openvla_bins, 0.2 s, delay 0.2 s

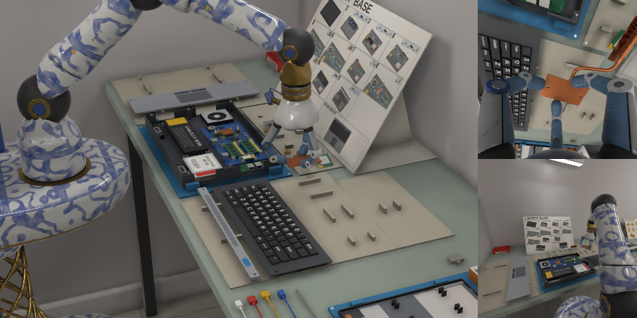R 121 6 1649, 4 88 47, 100 -7 5, 42, tips 0 -29 133, 28 15 135, -24 12 132. Base. Camera 832, -3 -89 -46

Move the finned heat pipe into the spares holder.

145 144 106 128 128 128 49 128 128 128 128 128 128 128 129 128 128 128 128
